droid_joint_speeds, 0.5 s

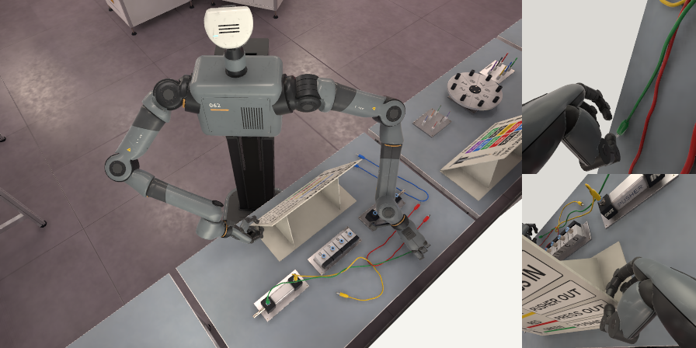R joints 45 46 -82 108 97 -33 60, 339 71 83, -73 63 -27, 60 40 -69, 0, tips 17 33 108, 24 51 108, 6 45 63, -14 43 56. L joints -11 77 -43 82 -18 -44 95, 386 674 30, -9 60 -80, -90 -39 -19, 10, tips 17 -28 109, 26 -65 109, 6 -44 73, -13 -41 65. Torso joints 810. Base. Camera 893 156 1314, -53 -7 -84, -6 100 -4

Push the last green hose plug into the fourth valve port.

[0.00, 0.00, 0.00, 0.00, 0.00, 0.00, 0.00, 0.87, 0.000, -0.013, 0.000, 0.002, 0.027, 0.002, 0.000, -0.002, 0.018, 0.000, -0.003, 0.016, 0.00, 0.00, 0.00, 0.00, 0.00, 0.00, 0.00, 0.88, 0.000, -0.002, -0.003, 0.000, 0.000, 0.000, 0.000, 0.000, 0.000, 0.000, 0.000, 0.000, 0.000, 0.000, 0.000, 0.000]
